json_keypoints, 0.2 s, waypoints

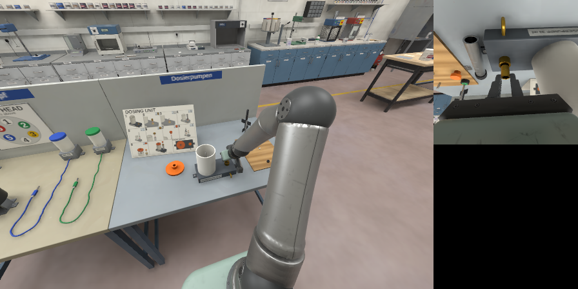R 571 -109 946, 58 4 -82, -6 100 0, 19. Base. Head -17 41. Camera 13 125 1570, 72 -22 -66, -30 -96 0
{"arm": {"points": [502.1, -113.5, 1044.5, 572.3, -128.6, 946.4, 570.0, -89.9, 946.4]}, "base": [0.0, 0.0, 0.000], "head": [-0.301, 0.720]}

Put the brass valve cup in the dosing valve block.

{"arm": {"points": [502.1, -113.6, 1037.9, 571.7, -119.6, 939.8, 570.5, -99.2, 939.8]}}
